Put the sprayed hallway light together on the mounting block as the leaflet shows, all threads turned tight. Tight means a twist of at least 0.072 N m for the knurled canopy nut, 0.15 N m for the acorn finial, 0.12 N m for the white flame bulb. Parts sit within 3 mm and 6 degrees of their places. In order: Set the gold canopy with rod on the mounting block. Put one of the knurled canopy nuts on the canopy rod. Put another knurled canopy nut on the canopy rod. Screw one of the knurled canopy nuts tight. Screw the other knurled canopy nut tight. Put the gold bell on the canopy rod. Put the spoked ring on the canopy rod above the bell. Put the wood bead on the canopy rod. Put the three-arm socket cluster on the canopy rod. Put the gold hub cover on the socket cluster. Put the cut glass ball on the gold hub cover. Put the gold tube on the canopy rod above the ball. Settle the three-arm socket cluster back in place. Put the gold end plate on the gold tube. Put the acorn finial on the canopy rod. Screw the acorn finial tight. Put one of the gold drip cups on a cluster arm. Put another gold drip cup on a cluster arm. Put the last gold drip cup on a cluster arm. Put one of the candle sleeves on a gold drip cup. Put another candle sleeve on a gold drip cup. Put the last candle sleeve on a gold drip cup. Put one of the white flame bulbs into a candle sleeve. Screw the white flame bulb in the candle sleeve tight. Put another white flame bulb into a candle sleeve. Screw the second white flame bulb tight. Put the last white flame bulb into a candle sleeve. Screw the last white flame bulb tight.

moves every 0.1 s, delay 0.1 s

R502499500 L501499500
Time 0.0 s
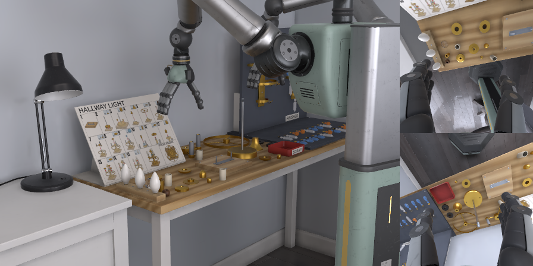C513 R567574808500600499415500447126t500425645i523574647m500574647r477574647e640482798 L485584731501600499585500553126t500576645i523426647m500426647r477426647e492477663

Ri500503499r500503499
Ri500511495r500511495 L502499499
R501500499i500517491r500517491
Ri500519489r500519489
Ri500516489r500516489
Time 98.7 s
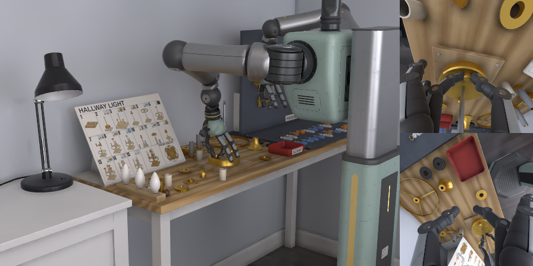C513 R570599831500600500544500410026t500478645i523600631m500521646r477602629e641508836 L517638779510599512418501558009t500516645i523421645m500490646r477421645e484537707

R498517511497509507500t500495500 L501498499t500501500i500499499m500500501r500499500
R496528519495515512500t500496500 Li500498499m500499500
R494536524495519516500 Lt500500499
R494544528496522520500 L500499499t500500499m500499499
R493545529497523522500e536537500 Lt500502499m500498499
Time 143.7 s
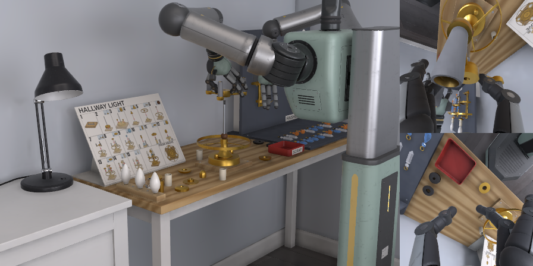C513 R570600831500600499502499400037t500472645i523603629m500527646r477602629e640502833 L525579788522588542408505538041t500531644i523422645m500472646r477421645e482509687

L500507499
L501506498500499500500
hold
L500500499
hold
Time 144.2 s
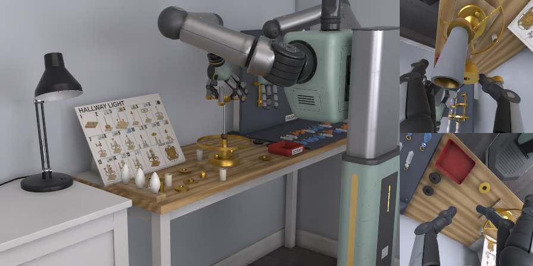C513 R570600831500600499502499400037t500472645i523603629m500527646r477602629e640502833 L525583787521588542407504537041t500531644i523422645m500472646r477421645e482511688

hold
hold
L500507498
L500517499
L501524499
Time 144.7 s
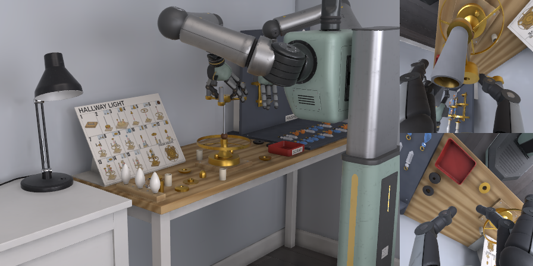C513 R570600831500600499502499400037t500472645i523603629m500527646r477602629e640502833 L525584788521588542407504537041t500531644i523422645m500472646r477421645e482511688

L501526499
L501533498e497516506
L500538499e497519507
L500538499e497521507
L500532498
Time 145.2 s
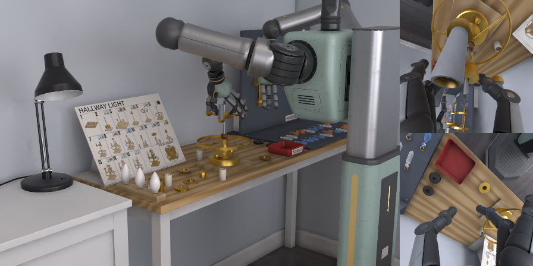C513 R570600831500600499502499400037t500472645i523603629m500527646r477602629e640502833 L525603788521588542407505537041t500531644i523422645m500472646r477421645e479522691

L500523498
L500515499
L501510499
L501507498
hold
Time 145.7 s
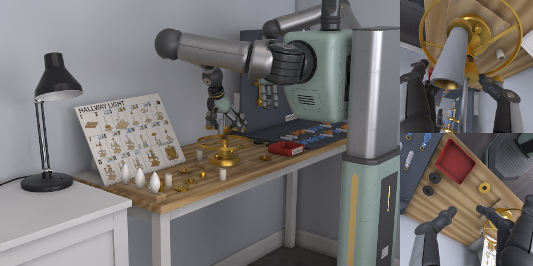C513 R570600831500600499502499400037t500472645i523603629m500527646r477602629e640502833 L525614788521588542407504537041t500531644i523422645m500472646r477421645e479528692

L500500499
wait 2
Lt500493499m500511497r500501500
L500499499t500498500m500504500
Lt500501500m500499500r500499500
L500497499r500499500
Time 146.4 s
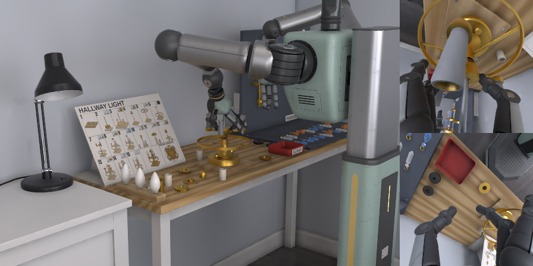C513 R570600831500600499502499400037t500472645i523603629m500527646r477602629e640502833 L525614788521588542407504537042t500531645i523422645m500471646r477422645e479528692

L501489499t500501500
L500479498t500501500m500499500
L498470493499500501500t500503500m500497500
L494466486497500502500t500507500i500489494m500493500r500489494e502475489
L487467473494500503500i500486492m500493500r500484490e502472482
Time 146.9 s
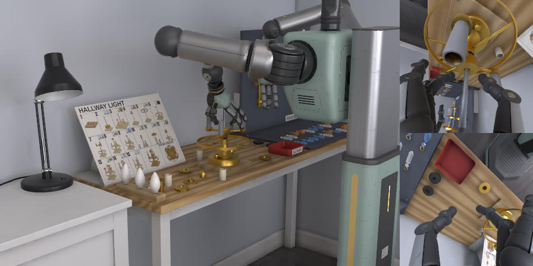C513 R570600831500600499502499400037t500472645i523603629m500527646r477602629e640502833 L524605786520589541407504537047t500533645i523422645m500469646r477421645e479520689

L479472460492501505500i500486492r500483489e502474474
L474478453490501505500i500488492r500487491
L474485452490500505500i500490493r500491493
L477491456491500505500i500492494
L481496463492500504500i500494495r500498498
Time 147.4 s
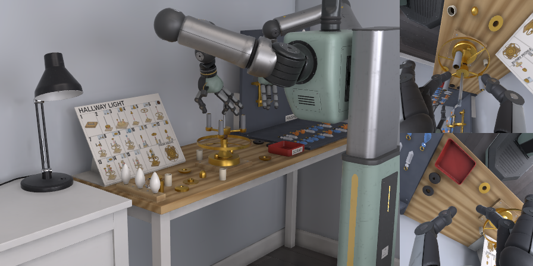C513 R570599831500600499502499400037t500472645i523603629m500527646r477602629e640502833 L512593764512595528407501537058t500539645i523402633m500463646r477400631e480510673

L485499471493500503500r500497497
L490500480495500503500e501495492
L495500490e501495497
Lr500496496
hold
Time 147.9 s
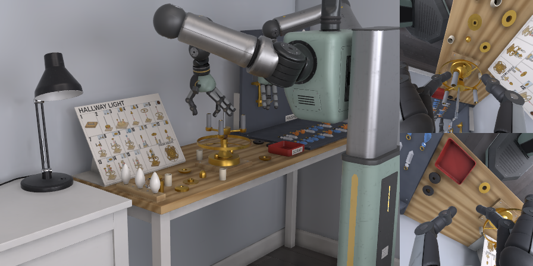C513 R570599831500600500502500400037t500472645i523603629m500527646r477602629e640502833 L505592753508598520407500537058t500539645i523398629m500463646r477400632e480508668

L501500499
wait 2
Lt500502501m500498501
Lt500511503m500489502
Lt500522504m500476503
Lt500531500m500469500
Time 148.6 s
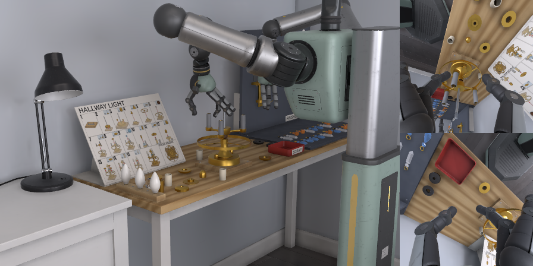C513 R570600831500600500502500400037t500472645i523603629m500527646r477602629e640502833 L505592753508598519407500537065t500542646i523398629m500459647r477400632e480508669

Lt500528498m500475498
Lm500486497
Lt500509497
Lt500502498
Lt500501499
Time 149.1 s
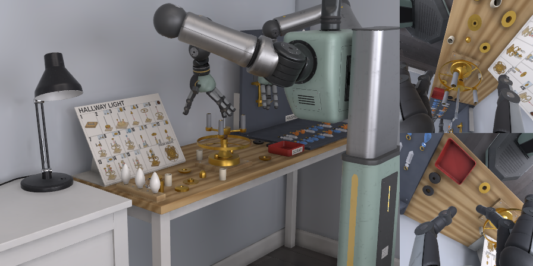C513 R570600831500600499502499400037t500472645i523603629m500527646r477602629e640502833 L506592753508598519407500537126t500575646i523398629m500427647r477400632e480508669

L500501498t500497499m500503500r500497497
L499504496t500494500m500507500
L497508493499499500500t500491500m500509500
L496511491498498500500t500490500m500510500r500497497
L495513489498498500500t500491500m500510500
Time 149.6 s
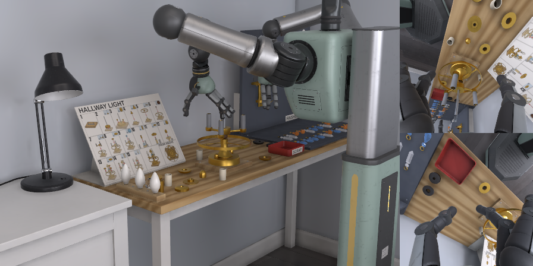C513 R570600831500600499502499400037t500472645i523603629m500527646r477602629e640502833 L505594752508598519407500536118t500569645i523398629m500434647r477400632e480510668

L495516488498498500500t500492500m500511500
L494519485498498501500t500494499m500511499
L492522484498497501500t500494499m500511499
L491523483497497500500t500493499m500511498
L491524482497497500500t500492500m500511494
